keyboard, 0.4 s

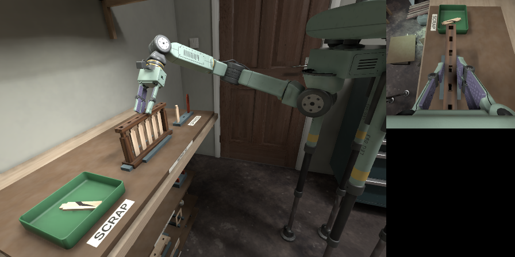R -185 197 603, -23 77 -60, -93 0 36, 27. Camera 370, -3 43 90, 100 7 0

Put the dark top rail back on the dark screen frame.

> d1 f16 x26
